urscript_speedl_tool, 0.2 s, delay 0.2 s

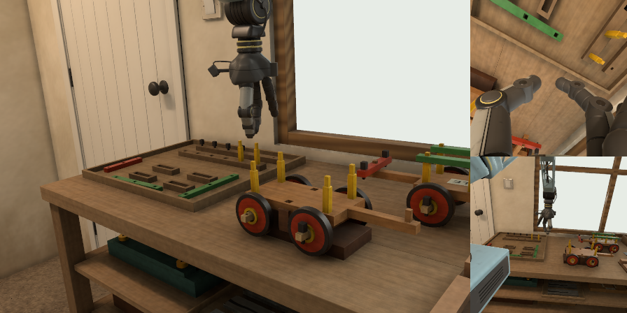R 29 208 1047, -2 100 0, 28 0 96, 22, tips 0 -24 175, 30 124 157, 0 21 178, -30 125 157. Camera 1181, -2 26 97, 100 6 0

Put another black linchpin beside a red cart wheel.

speedl(in_tool([0.018, 0.214, 0.048, -0.09, 0.04, -1.23]), a=5)
rq_move(218)
set_thumb([0.000, 0.000, 0.000])
set_index([0.000, 0.000, 0.000])
set_middle([0.000, 0.000, 0.000])
set_ring([0.000, 0.000, 0.000])
